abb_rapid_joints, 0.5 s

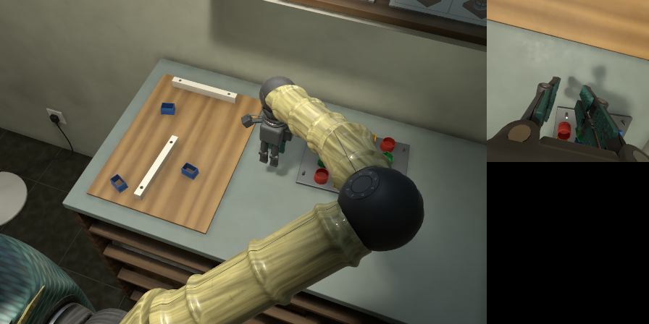R joints 141 45 26 109 -62 -61 -47, 700 -349 97, 1 0 -100, 99 -10 1, 38. Torso joints 601. Base. Camera -14 -488 1091, 54 17 -82, 31 -95 1
MoveAbsJ [141.3,44.8,26.0,108.8,-62.1,-60.7,-47.4], vmax, fine, tool0;
g_MoveTo 38.0;
Set_torso [601.2];
Set_base [0.0,0.0,0.0];

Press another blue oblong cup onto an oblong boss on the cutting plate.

MoveAbsJ [141.3,36.9,29.4,117.0,-60.4,-54.8,-31.5], vmax, fine, tool0;
